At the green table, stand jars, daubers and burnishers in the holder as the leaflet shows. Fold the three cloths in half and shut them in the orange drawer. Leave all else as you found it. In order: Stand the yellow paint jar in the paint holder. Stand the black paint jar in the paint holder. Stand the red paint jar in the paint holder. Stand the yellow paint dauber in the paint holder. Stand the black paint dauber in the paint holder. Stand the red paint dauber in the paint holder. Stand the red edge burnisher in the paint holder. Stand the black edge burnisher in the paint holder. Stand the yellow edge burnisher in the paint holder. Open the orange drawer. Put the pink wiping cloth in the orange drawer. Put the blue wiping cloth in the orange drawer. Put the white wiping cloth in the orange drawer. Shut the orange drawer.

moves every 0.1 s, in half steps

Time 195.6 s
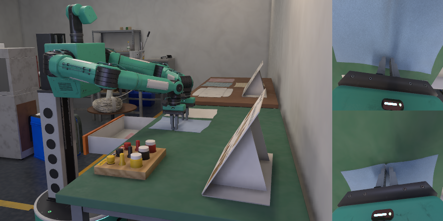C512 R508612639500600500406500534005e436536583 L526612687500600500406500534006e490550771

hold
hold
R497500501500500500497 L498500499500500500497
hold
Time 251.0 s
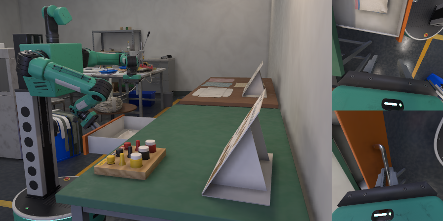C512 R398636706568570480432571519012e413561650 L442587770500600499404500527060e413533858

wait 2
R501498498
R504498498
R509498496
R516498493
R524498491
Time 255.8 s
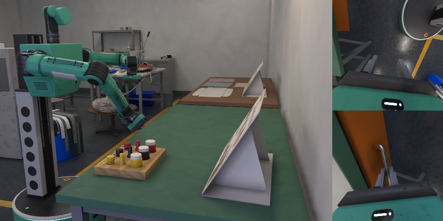C512 R474636684568571481432570519012e414537627 L442587770500600499404500527060e413533858

hold
hold
R501494491499502497515e500494500
R498494492499502497510e500494500
Re500498500
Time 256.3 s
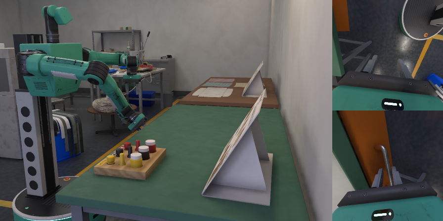C512 R474635683568570480433571519021e414536627 L442587770500600499404500528060e413533858

hold
hold
L497498501
hold
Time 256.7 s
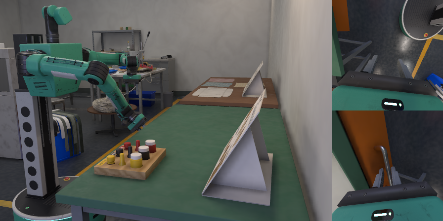C512 R474635683568570480433571520022e414536627 L442587770500600499404500527060e412533858

hold
hold
R498498499500500500508
hold
R498498499
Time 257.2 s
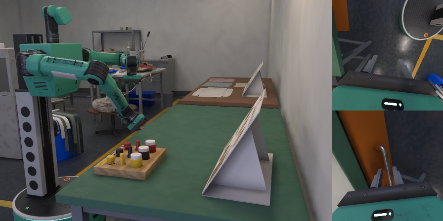C512 R474636684568570480433571520030e414536627 L442587770500600499404500527060e412533858

hold
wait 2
R495494501
R490490501
R485484502
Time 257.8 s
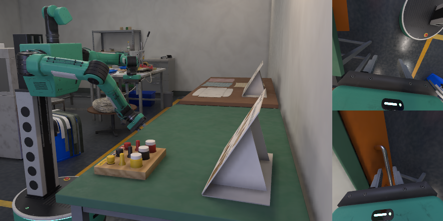C512 R472634684568570480433571519030e414535627 L442587770500600499404500527060e412533858

R479478504
R473472507502500501500
R468468506502500501505 L498498499501500498503
R463464503502500504500
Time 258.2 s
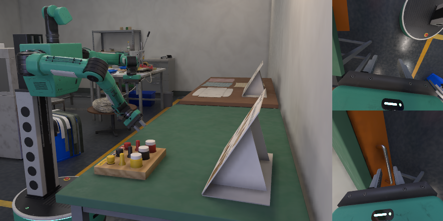C512 R467629685568571481432571520035e414532625 L442587770500600499404500528063e412533858

R457462498502500508511e495464481 L497498498500500500509
R448460490504500516500e492456474
R440456483506502520513e485450463 L498498499500500500508
R433452476508502526500
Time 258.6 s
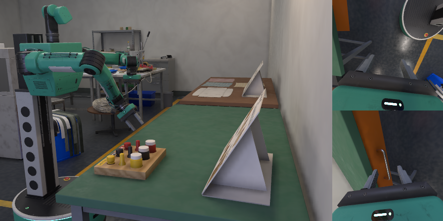C512 R456620683559579483424561523057e412523619 L442587770500600499404500528077e412532858

R428454473509500528513 L497498498502500501508
R427452470509500531500
R427450470509500531514 L498498499500500500509
R424448471509500531500
